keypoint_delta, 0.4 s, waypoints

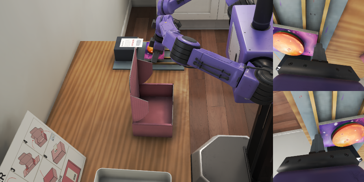R 42 941 1395, -26 97 4, -11 1 -99, 0. L 23 941 1228, -26 96 2, -11 -1 -99, 0. Base. Camera 980, -5 68 73, 100 7 0

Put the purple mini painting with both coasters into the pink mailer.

R540442458500499497500499497 L541441462501501503501501503 B500500500
